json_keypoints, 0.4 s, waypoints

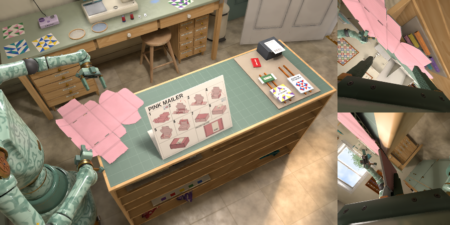R 323 -52 32, 8 95 -30, -58 -20 -79, 3. L 511 265 80, 2 -92 -40, 79 26 -56, 110. Base. Camera 466 -852 1220, 24 54 -81, 89 -45 -4
{"right": {"points": [313.4, -166.2, 68.1, 330.0, -49.8, 41.3, 316.7, -54.4, 23.3]}, "left": {"points": [508.3, 374.7, 128.3, 561.7, 281.6, 44.2, 459.7, 247.8, 116.7]}, "base": [0.0, 0.0, 0.000]}

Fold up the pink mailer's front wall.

{"right": {"points": [365.1, -154.3, 104.0, 363.0, -46.6, 50.1, 344.1, -51.8, 44.3]}, "left": {"points": [508.2, 375.0, 128.6, 561.7, 281.8, 44.5, 459.6, 248.1, 116.9]}, "base": [0.0, -0.1, 0.000]}
